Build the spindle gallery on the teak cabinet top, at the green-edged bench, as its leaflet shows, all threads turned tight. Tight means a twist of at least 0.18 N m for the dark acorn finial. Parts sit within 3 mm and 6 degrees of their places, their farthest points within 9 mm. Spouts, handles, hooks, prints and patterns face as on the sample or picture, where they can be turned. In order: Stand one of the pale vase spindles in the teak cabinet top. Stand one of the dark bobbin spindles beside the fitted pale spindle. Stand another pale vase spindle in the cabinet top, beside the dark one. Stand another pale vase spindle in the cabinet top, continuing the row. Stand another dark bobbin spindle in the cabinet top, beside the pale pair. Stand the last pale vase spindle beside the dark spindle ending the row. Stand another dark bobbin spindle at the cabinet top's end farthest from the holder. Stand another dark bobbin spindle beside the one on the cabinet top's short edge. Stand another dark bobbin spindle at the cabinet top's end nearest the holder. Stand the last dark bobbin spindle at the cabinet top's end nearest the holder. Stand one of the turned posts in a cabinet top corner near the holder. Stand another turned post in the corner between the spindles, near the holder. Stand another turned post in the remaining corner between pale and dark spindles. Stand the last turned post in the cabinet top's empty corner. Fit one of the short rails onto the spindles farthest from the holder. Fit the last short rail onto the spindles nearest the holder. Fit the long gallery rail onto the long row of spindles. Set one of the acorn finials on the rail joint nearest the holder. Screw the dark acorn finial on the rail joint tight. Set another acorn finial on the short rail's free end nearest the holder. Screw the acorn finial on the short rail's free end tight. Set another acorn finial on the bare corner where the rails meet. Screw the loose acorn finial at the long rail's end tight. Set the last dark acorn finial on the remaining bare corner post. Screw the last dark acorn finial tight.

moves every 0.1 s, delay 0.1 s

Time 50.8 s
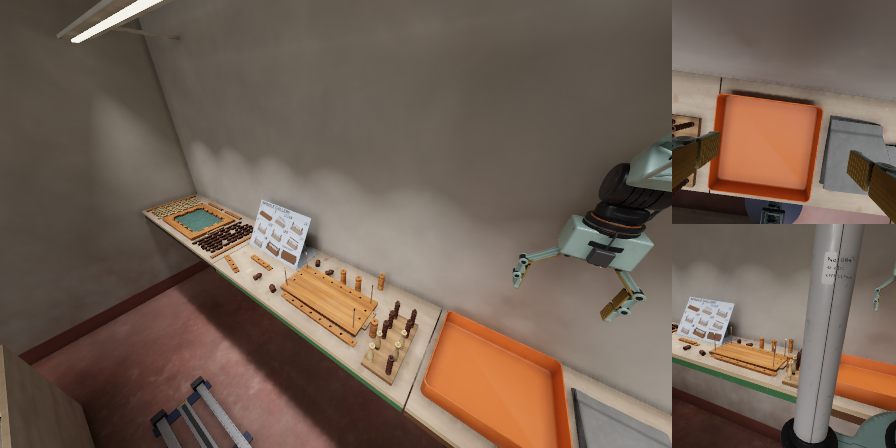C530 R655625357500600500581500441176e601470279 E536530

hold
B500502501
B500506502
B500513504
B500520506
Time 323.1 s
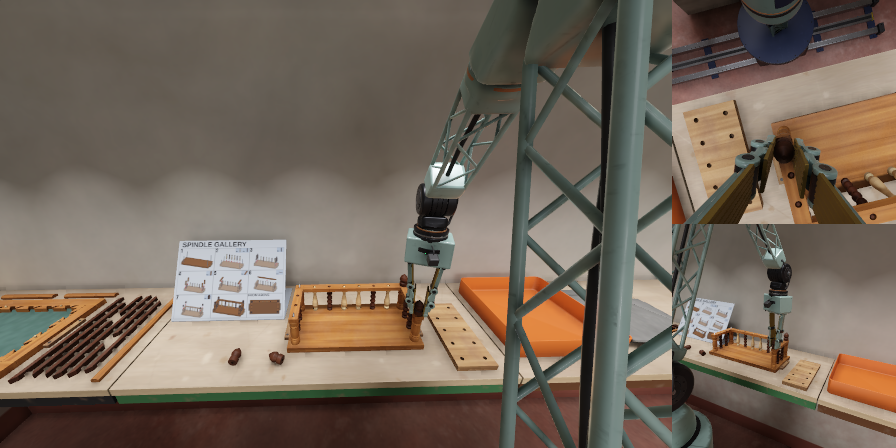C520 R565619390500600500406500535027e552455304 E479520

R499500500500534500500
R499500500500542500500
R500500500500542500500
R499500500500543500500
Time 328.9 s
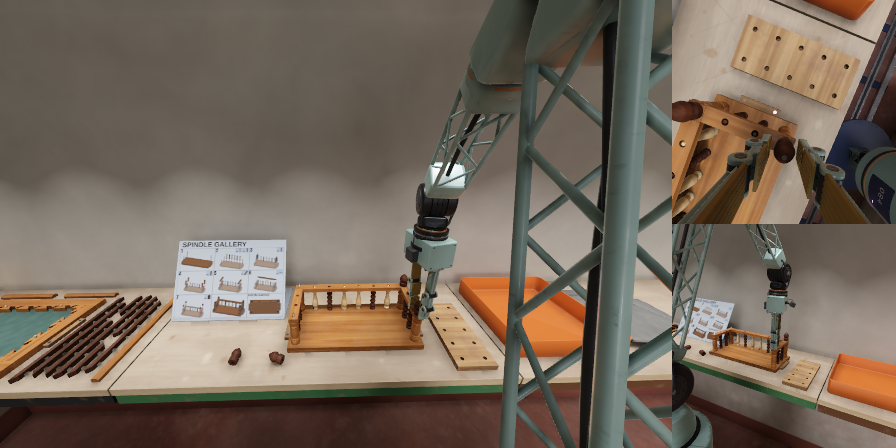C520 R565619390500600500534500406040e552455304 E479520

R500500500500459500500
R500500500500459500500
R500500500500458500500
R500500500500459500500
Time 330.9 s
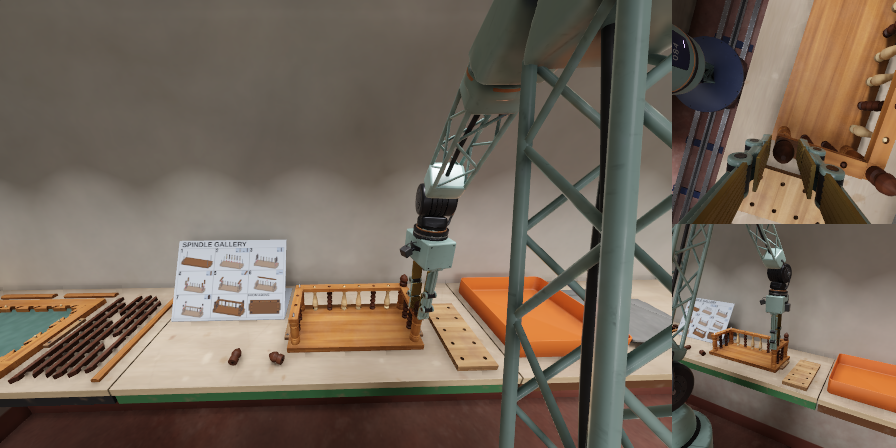C520 R565619390500600500473500596040e552455304 E479520

R500500500500459501500
R500500500500459501500
R500500500500459500500
R500500500501461500460
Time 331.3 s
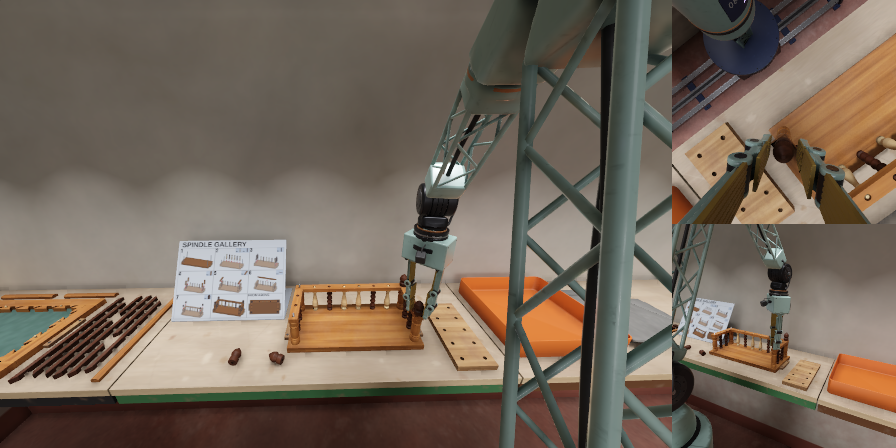C520 R565619390499600499423500563040e552455304 E479520

R500500500500474500500
R500500500500488500500
hold
R500500500500499500500
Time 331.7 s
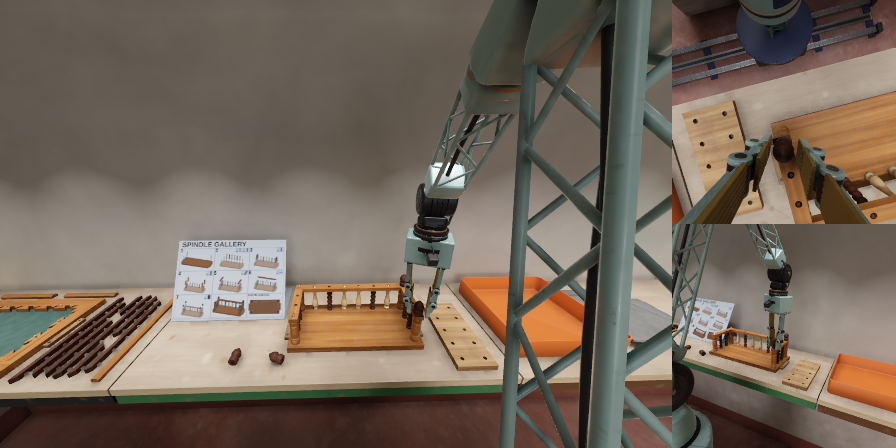C520 R565619390500600500407500536040e552455304 E479520

R500500500
hold
hold
hold
R500500500500517500500
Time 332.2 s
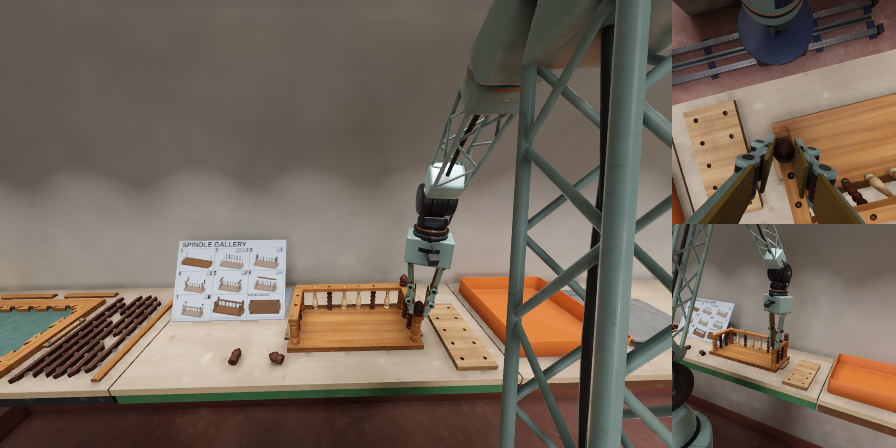C520 R565619390500600499406500535027e552455304 E479520

R499500500500534500500
R499500500500542500500
R499500500500542500500
R499500500500542500500
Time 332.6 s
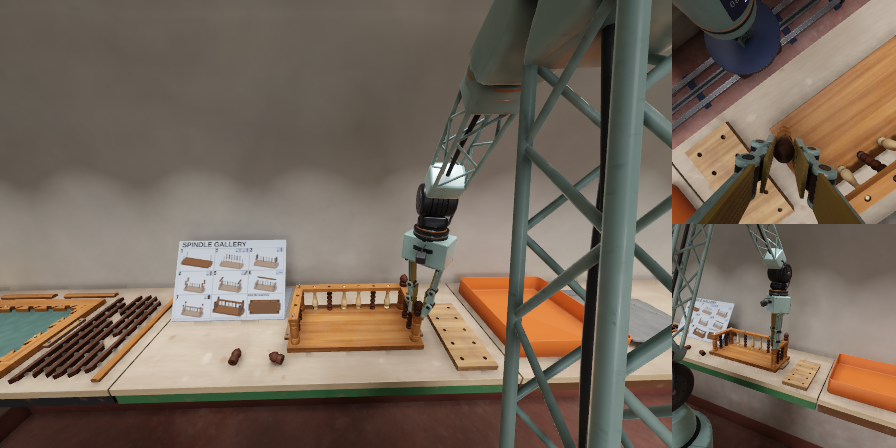C520 R565619390500600500432500573027e552455304 E479520

R499500500500542500500
R499500501500541500500
R499500501500541500500
R499500501500542500500
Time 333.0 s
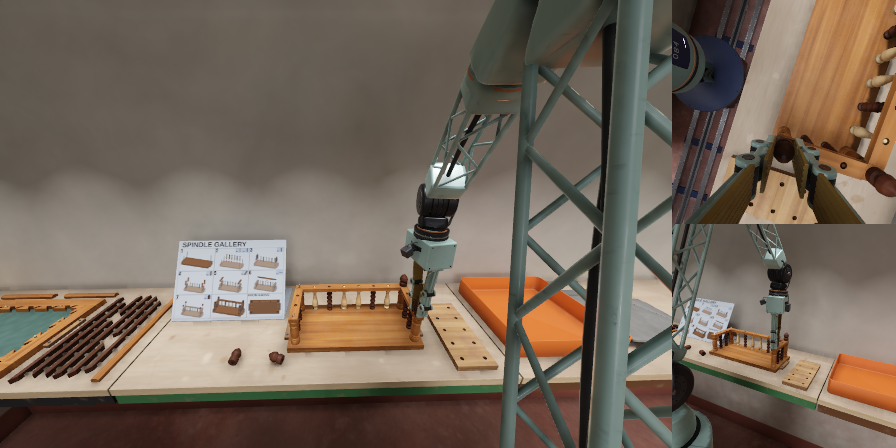C520 R565619390500600500486500599027e552455304 E479520

R499500501500542500500
R499500501500542500500
R499500501500541500500
R499500501499541500500
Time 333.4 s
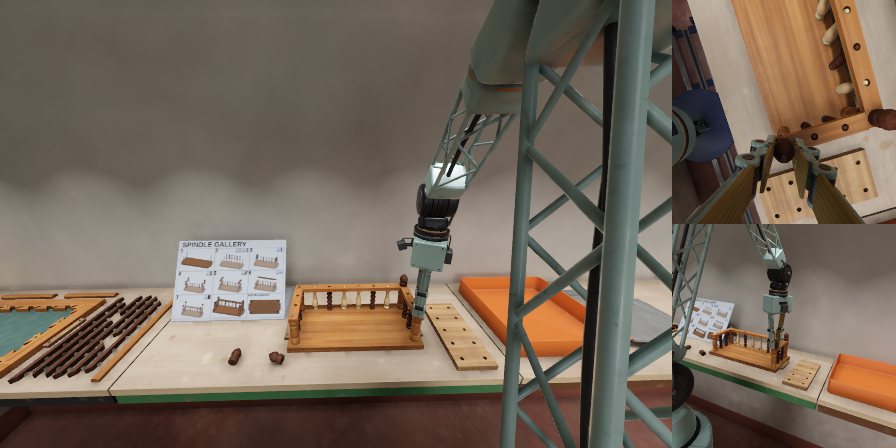C520 R565619390500600500547500588027e552455304 E479520

R499500501499542500500
R499500501500542500500
R499500501500541500500
R499499501500542500500
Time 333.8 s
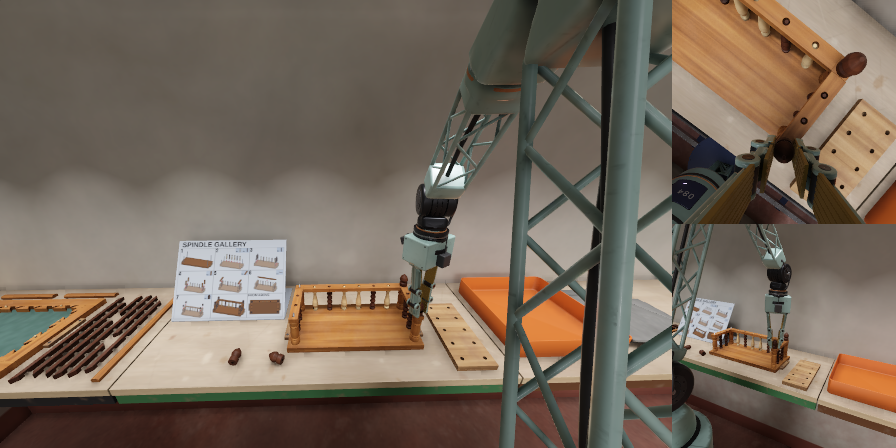C520 R565619390500600500585500552027e552455304 E479520

R499499501500542500500
R499499501500542500500
R500499501500541500500
R500499501500541500500
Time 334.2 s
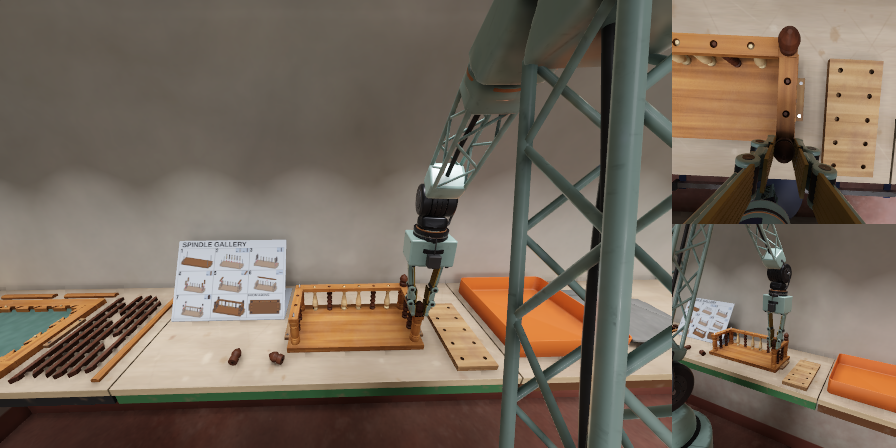C520 R565619390500600500599500486027e552455304 E479520

R500499501500542500500
R499499501500542500500
R500499501500542500500
R500499501500542500500
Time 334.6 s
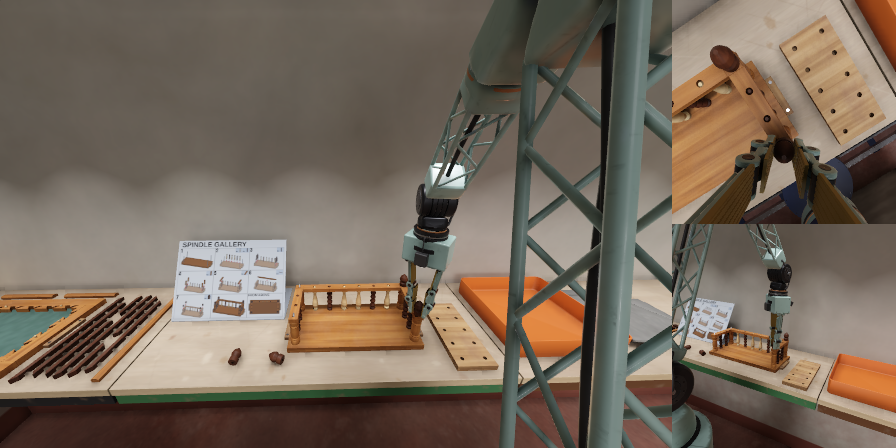C520 R565619390500600500573500432027e552455304 E479520

R500499501500541500500
R500499501500541500500
R500499501500542500500
R500499501500542500500
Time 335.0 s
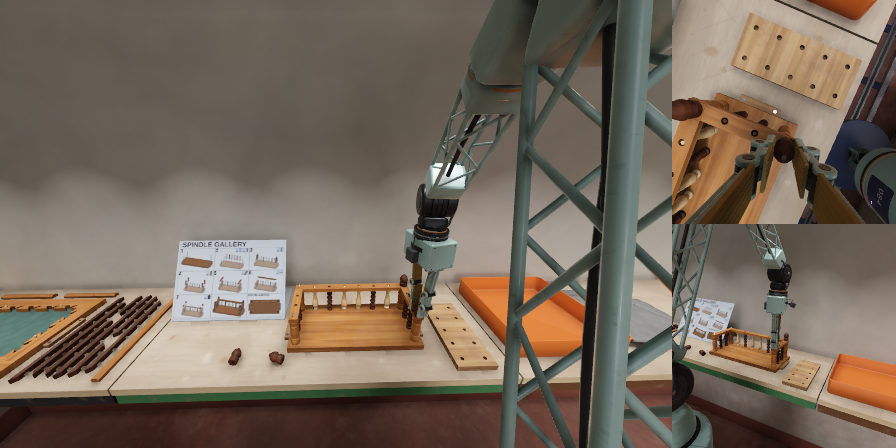C520 R565619390500600500521500402027e552455304 E479520

R500499501500541500500
R500499501500541500500
R500499501500542500500
R500499501499542500500
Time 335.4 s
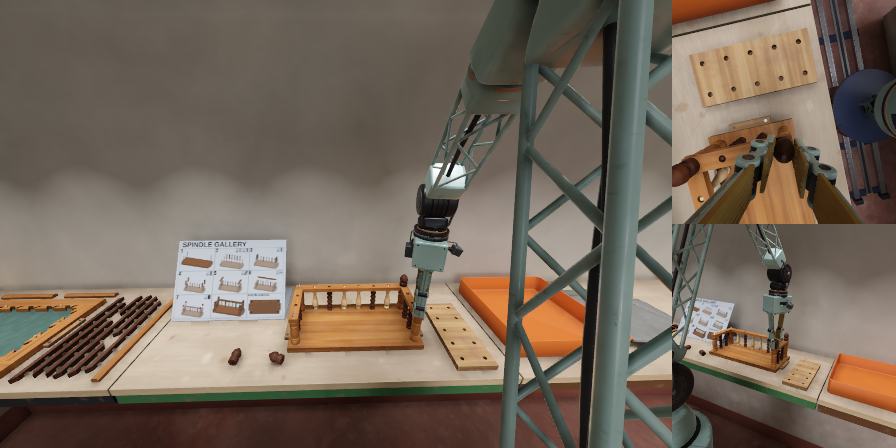C520 R565619390500600500460500408027e552455304 E479520

R500499501499541500500
R500499501500541500500
R500499500500542500500
R500499500500542500500
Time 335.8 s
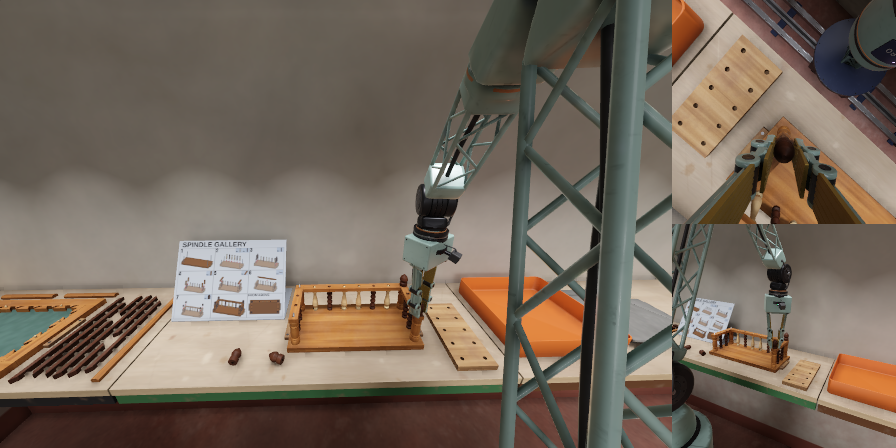C520 R565619390500600500415500448027e552455304 E479520

R500499500500539500513
R500499500500526500500
R500499500500512500500
hold
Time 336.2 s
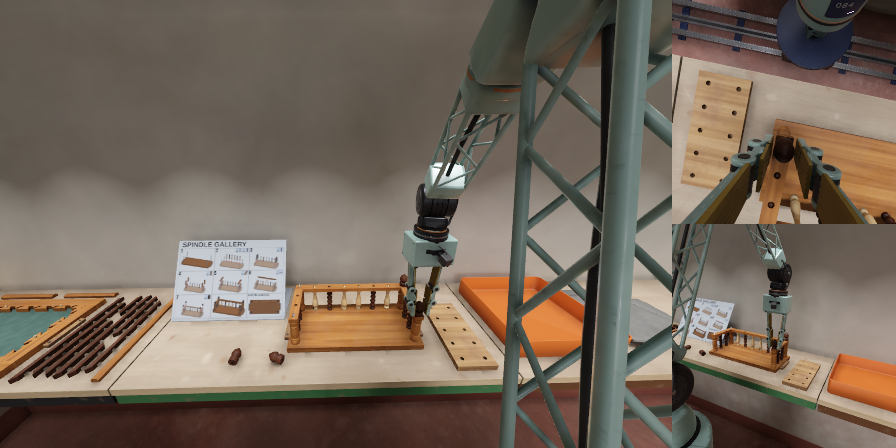C520 R565619390500600500400500492039e552455304 E479520

hold
R500500500500500500500
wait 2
R500500500500483500500
R500500500500466500500
R499500500500458500500
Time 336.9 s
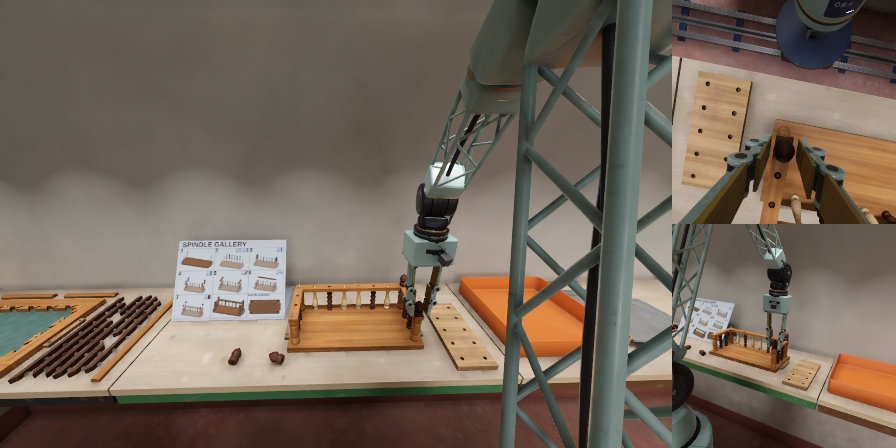C520 R565619390500600500401500485040e552455304 E479520

R500500500500458500500
R500500500500458500500
R500500500500459500500
R500500500500459500500
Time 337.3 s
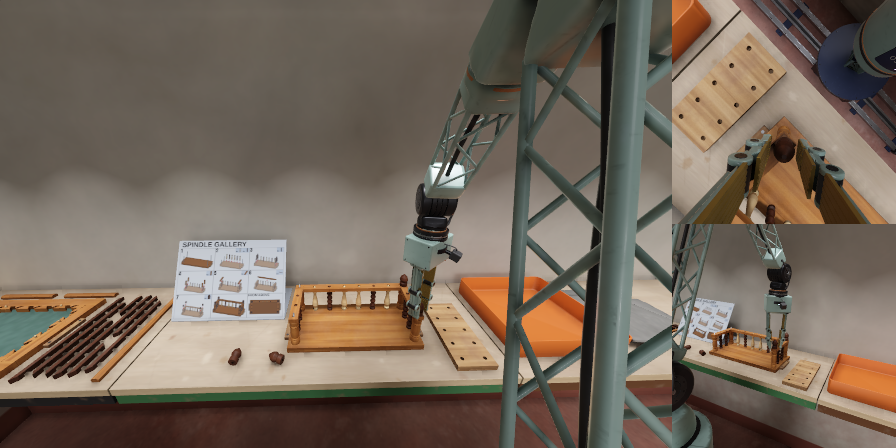C520 R565619390500600500428500430040e552455304 E479520

R500500500500459500500
R500500500500459500500
R500500500500459500500
R500500500500459500500
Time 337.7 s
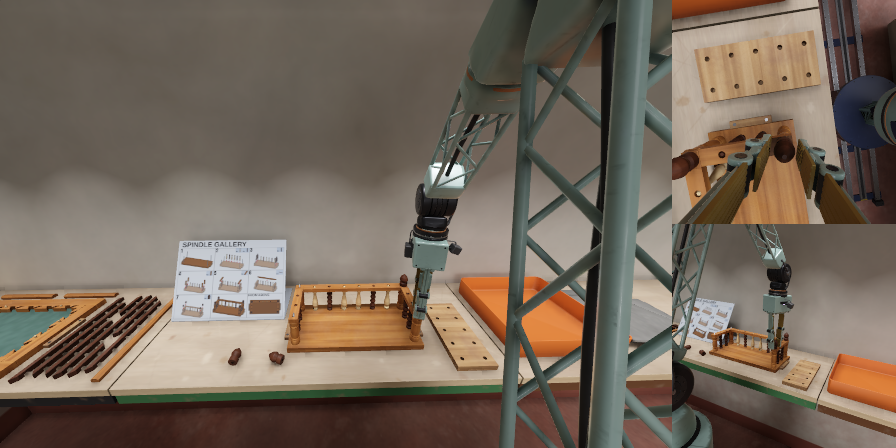C520 R565619390500600500481500402040e552455304 E479520

R500500500500459500500
R500500500500458500500
R500500500500459500500
R500500500500459500500
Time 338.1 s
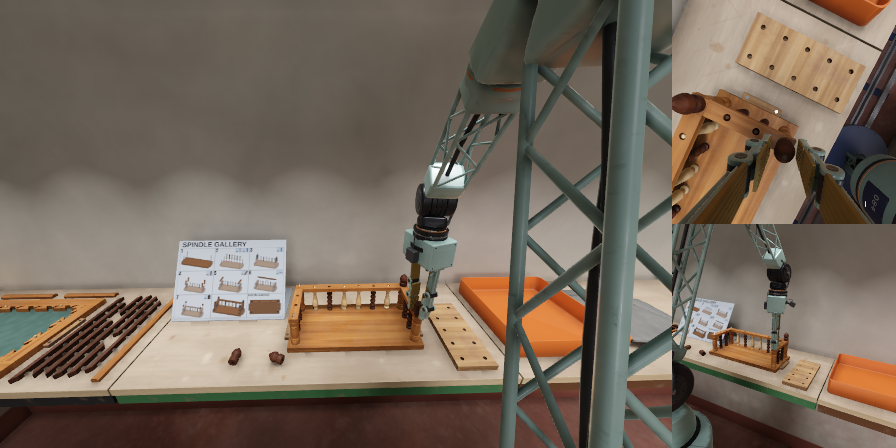C520 R565619390500600500541500409040e552455304 E479520

R500500500500459500500
R500500500500459500500
R500500500500459500500
R500500500500458500500
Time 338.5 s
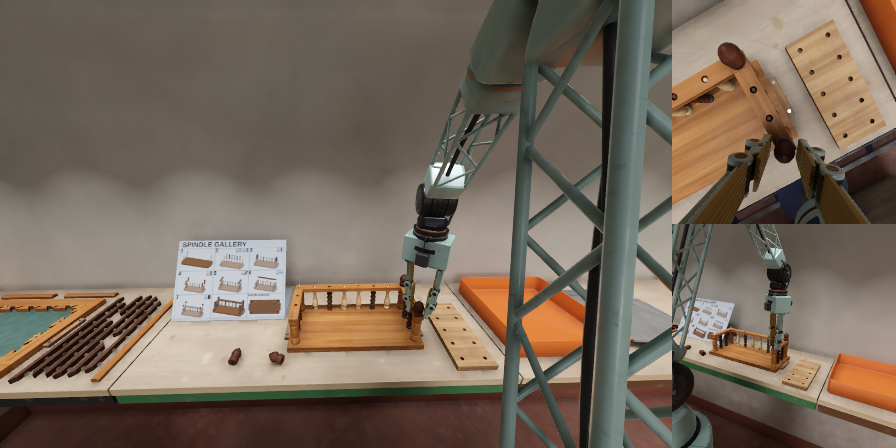C520 R565619390500600500586500449040e552455304 E479520

R500500500500458500500
R500500500500459500500
R500500500500459500500
R500500500500459500500
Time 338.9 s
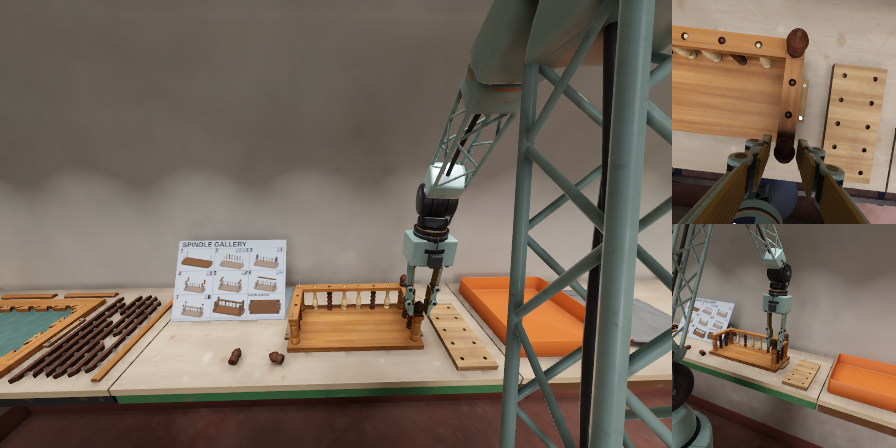C520 R565619390500600500600500501040e552455304 E479520

R500500500500459500500
R500500500500459500500
R500500500500459500500
R500500500500459500500
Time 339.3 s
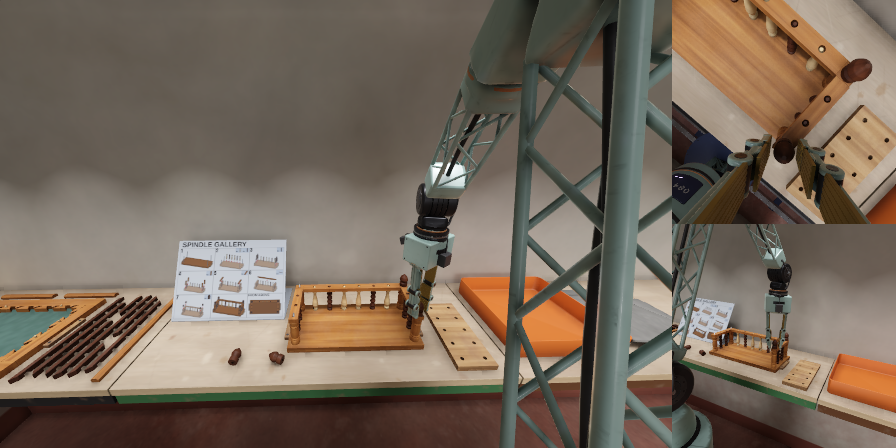C520 R565619390500600500577500564040e552455304 E479520

R500500500500459500500
R500500500500459500500
R500500500500459500500
R500500500500458500500
